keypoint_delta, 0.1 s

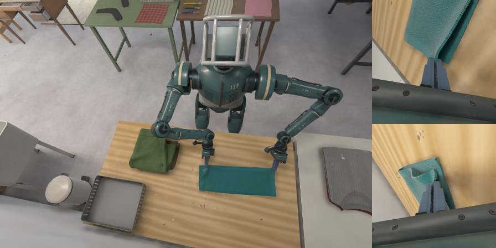R -3 1196 286, -9 75 -66, 18 66 72, 2. L 405 1192 249, -16 74 -66, -4 66 75, 3. Base. Camera 2035, -10 90 43, 99 11 0

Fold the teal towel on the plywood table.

R500508506498498498499504505 L500509505502496496502502503
